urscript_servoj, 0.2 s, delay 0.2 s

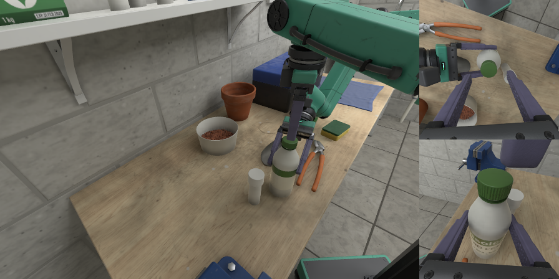R joints 90 90 -136 123 2 15 -129, 420 -149 110, 48 74 -47, 84 -54 0, 64. L joints 96 -15 -78 45 -94 101 -142, 418 -154 233, 0 0 -100, 38 92 0, 64. Torso joints 839. Camera 594 224 500, 4 -79 -61, -100 1 -8
servoj([1.5751, 1.5731, -2.3691, 2.1521, 0.0301, 0.2562, -2.2445]) # right
rq_move(52) # right
servoj([1.6676, -0.2672, -1.3605, 0.7887, -1.6407, 1.7653, -2.4756]) # left
rq_move(52) # left
set_torso([0.839])

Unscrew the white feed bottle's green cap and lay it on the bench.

servoj([1.5751, 1.5760, -2.3688, 2.1542, 0.0276, 0.2567, -2.2434]) # right
rq_move(70) # right
servoj([1.5999, -0.2554, -1.4049, 0.8253, -1.6656, 1.7092, -2.4582]) # left
rq_move(84) # left
